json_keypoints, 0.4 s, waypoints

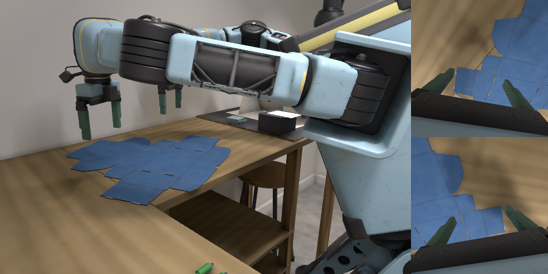R 630 -180 127, 1 0 -100, 1 -100 0, 110. L 624 208 146, 1 0 -100, 2 -100 0, 110. Base. Camera 92 812 359, 35 -89 -30, -93 -37 0
{"right": {"points": [628.2, -180.6, 247.2, 629.0, -115.4, 127.3, 630.0, -245.4, 127.1]}, "left": {"points": [622.7, 207.5, 266.3, 625.1, 142.7, 146.2, 622.2, 272.7, 146.3]}, "base": [0.0, 0.0, 0.000]}

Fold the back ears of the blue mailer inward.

{"right": {"points": [627.5, -180.5, 223.9, 628.7, -145.2, 103.9, 629.2, -215.4, 103.8]}, "left": {"points": [622.1, 207.3, 228.9, 624.7, 171.3, 108.7, 623.0, 244.3, 109.0]}, "base": [-0.1, -0.1, 0.000]}
